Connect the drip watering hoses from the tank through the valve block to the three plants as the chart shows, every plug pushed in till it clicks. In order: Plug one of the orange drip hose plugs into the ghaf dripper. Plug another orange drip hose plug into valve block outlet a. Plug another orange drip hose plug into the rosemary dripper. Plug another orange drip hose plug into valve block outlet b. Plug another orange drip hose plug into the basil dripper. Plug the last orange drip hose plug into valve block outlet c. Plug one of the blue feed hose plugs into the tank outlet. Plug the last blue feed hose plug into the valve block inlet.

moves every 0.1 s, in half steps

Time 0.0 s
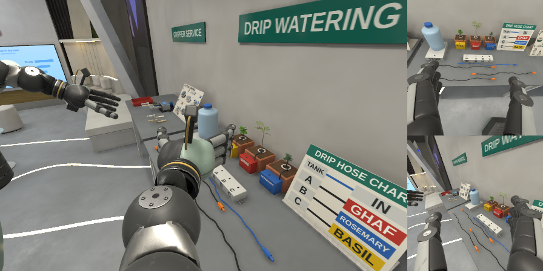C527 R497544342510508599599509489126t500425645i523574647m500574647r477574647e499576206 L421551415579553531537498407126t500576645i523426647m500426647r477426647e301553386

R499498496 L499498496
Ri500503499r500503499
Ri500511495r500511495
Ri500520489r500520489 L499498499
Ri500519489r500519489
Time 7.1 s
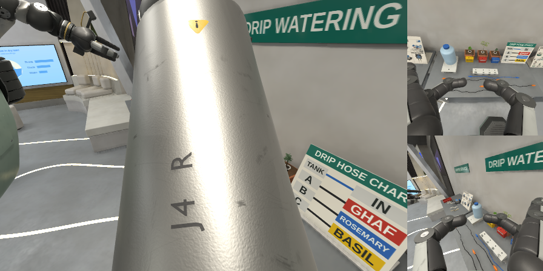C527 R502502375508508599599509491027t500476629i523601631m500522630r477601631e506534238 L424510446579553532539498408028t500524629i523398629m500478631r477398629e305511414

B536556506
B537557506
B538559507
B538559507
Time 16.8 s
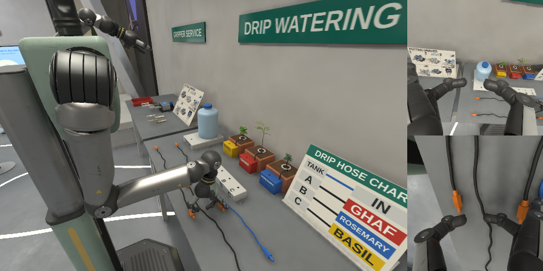C527 R498653389484598493589517541027t500476629i523601631m500522630r477601631e426602355 L429510542577553537545498411028t500524629i523398629m500478631r477398629e313511503

R500506497
R499508496
R499508496
R499508496
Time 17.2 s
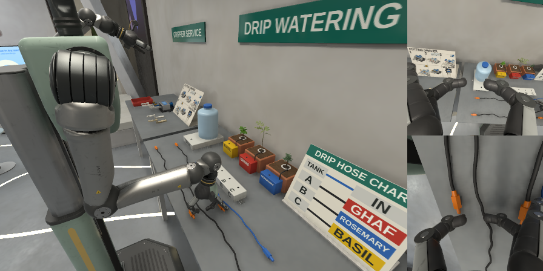C527 R498654389484598493589517541027t500476629i523601631m500522630r477601631e426602354 L429510542577553537545498411028t500524629i523398629m500478631r477398629e313511503

R500508497
R500508497i500502499
R499508499i500502498
R500500497i500502498
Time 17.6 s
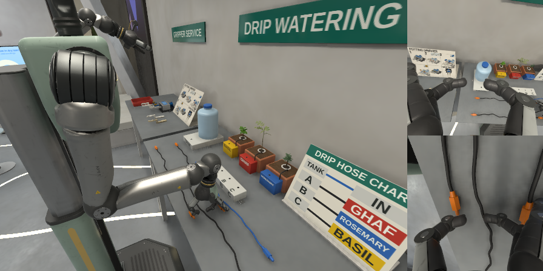C527 R498656389485599493590517541028t500476629i523603629m500522630r477601630e426602354 L429510542577553537545498411028t500524629i523398629m500478631r477398629e313511503

R500498497i500501499r500502498
Ri500499500
hold
hold
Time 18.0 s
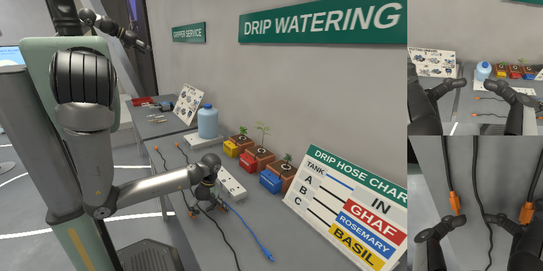C527 R498656389484599493589517541028t500476629i523602629m500522630r477601630e426602354 L429510542577553537545498411028t500524629i523398629m500478631r477398629e313511503

hold
R499500499i500499501r500502497
R493500504500508500500
R486500509500520500500r500503497
R480500514501532499500i500500501r500503496
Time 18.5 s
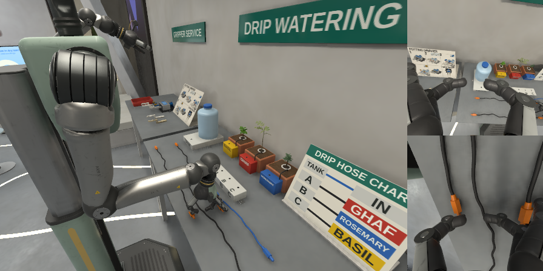C527 R497656390484599494592517535028t500476629i523601630m500522630r477601631e425602354 L429510542577553537545498411028t500524629i523398629m500478631r477398629e313511503

R475500520501540499500
R476498524500546500500i500501500r500504496
R479498527501548501500r500504496
R485498524501542501500r500502497
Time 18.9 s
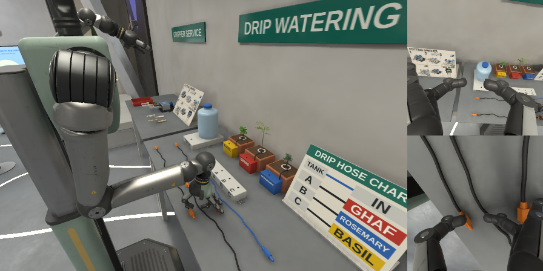C527 R492655396483599500599517503028t500476629i523602630m500522630r477601630e421601354 L429510542577552537545498411028t500524629i523398629m500478631r477398629e313511503

R490498519500534500500i500501499r500501499
R493498513500526500500
R497496509500518500500
R510486501500510497500i500502498r500504496
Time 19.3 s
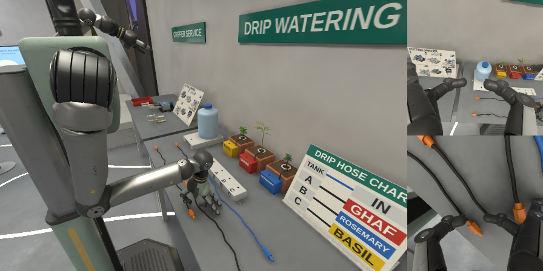C527 R490655399483599503597517482028t500476629i523601631m500522630r477600632e421601354 L429510542577553537545498411028t500524629i523398629m500478631r477398629e313511503

R525474494498502493500
R549478487496500487500
R570490482493498485500
R575502481494498486500
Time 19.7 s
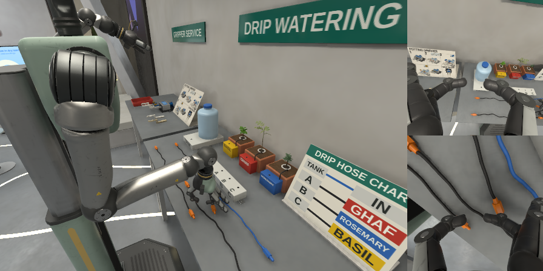C527 R500651397492600500598508481028t500476629i523601631m500522630r477600631e428602351 L429510542577552537545498411028t500524629i523398629m500478631r477398629e313511503

R566508483496500487500
R549510487497500489500
R531506491498500493500
R515504493499500496500
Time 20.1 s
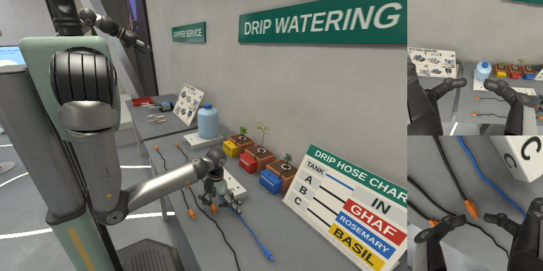C527 R512653394499600497598501481028t500476629i523601631m500522630r477600631e435603349 L429510542577553537545498411028t500524629i523398629m500478631r477398629e313511502

R506500497
hold
hold
hold
R496502499500496497500
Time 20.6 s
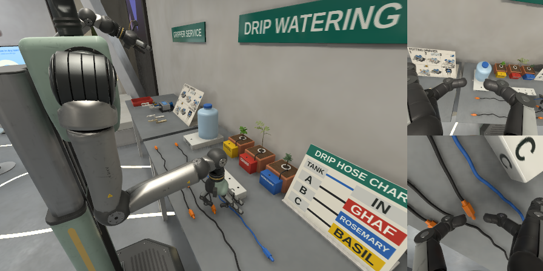C527 R512653394500600497598500481028t500476629i523601631m500522630r477600631e436603349 L429510542577553537545498411028t500524629i523398629m500478631r477398629e313511503

R492506500501494496500
R489508500501492496500
R490506502500492494500
R492506500500492494500
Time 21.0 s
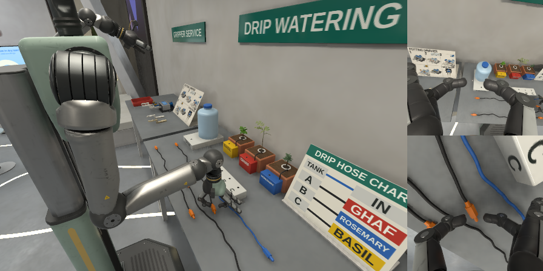C527 R511655395504600497599496486028t500476629i523601631m500522630r477600631e434603346 L429510542577553537545498411028t500524629i523398629m500478631r477398629e313511503

R493506502500494497500
R496508501
R499510501
R499510501
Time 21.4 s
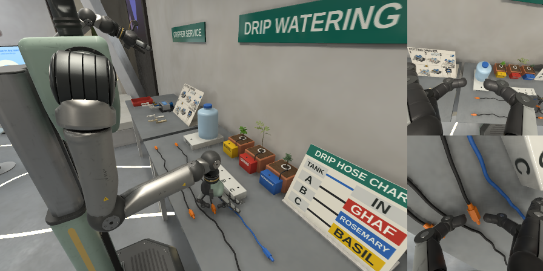C527 R510657395505600497599495489028t500476629i523601631m500522630r477600631e434603344 L429510542577553537545498411028t500524629i523398629m500478631r477398629e313511503

R499510501
R499510501
R500510500
R500508500
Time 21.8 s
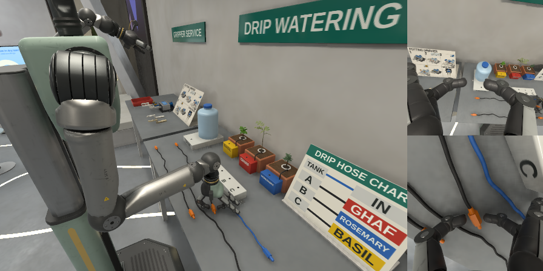C527 R510659396505600497599495489028t500476629i523601631m500522630r477600631e434603344 L429510542577553537545498411028t500524629i523398629m500478631r477398629e313511503

R500508500
R499508499
R500500497r500504496
Rt500500501r500505496
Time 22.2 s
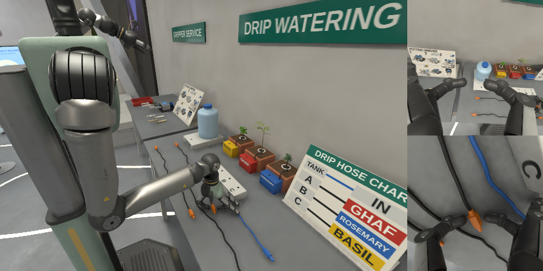C527 R510660396505600497599495489027t500476628i523601631m500522630r477600631e434603344 L429510542577552537545498411028t500524629i523398629m500478631r477398629e313511503

hold
Rr500502498
Rr500499500
Rr500499501
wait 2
R499502499t500501501i500502498
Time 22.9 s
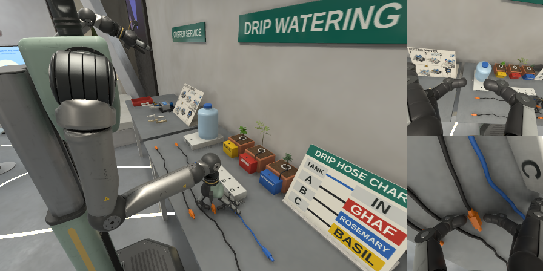C527 R510660396505600497599495489027t500476629i523601631m500522630r477603629e434603344 L429510542577553537545498411028t500524629i523398629m500478631r477398629e313511503

R499504499t500504500m500496500
Rt500505500m500495500
R501502499m500495500
Rm500495500
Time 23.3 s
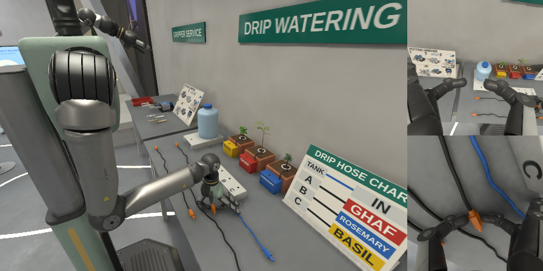C527 R509660396505600497599495489018t500481628i523600631m500517630r477603629e434603344 L429510542577552537545498411028t500524629i523398629m500478631r477398629e313511503

R503502497501500499500t500502501m500495500
Rt500498501m500498500
R500502497t500502499i500501499m500495497r500498502
Rt500507496i500499501m500487492r500495504
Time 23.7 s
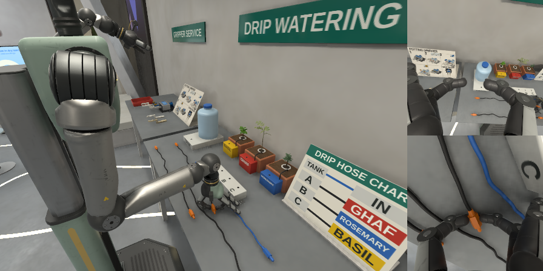C527 R510660396505600497599495489015t500481628i523600632m500514630r477602630e434603344 L429510542577553537545498411028t500524629i523398629m500478631r477398629e313511503

Rt500512493i500495504m500481487r500494505
Rt500513494i500493505m500480488r500494505
Ri500493505r500494505
Rt500513494i500493505m500482491r500494505
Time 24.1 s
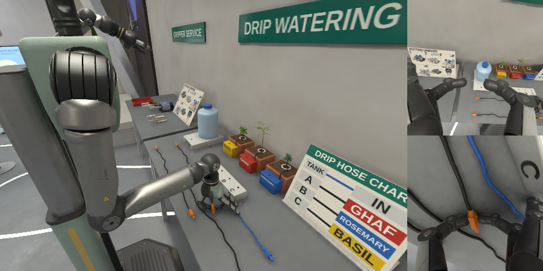C527 R510660396506600497599494489011t500482628i523594636m500511628r477599632e434603344 L429510542577553537545498411028t500524629i523398629m500478631r477398629e313511503

R499504499i500493504m500482490r500494505
Rt500514493i500493504r500494505
R497504497
R497502497i500493504m500481489r500491506
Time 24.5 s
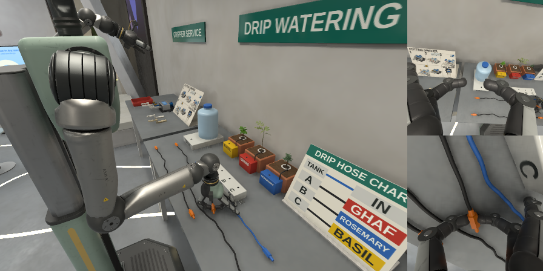C527 R510660396507600497599493489010t500483628i523590638m500511628r477598634e434603343 L429510542577552537545498411028t500524629i523398629m500478631r477398629e313511503

hold
hold
Rt500514492i500493504r500493505
hold
hold
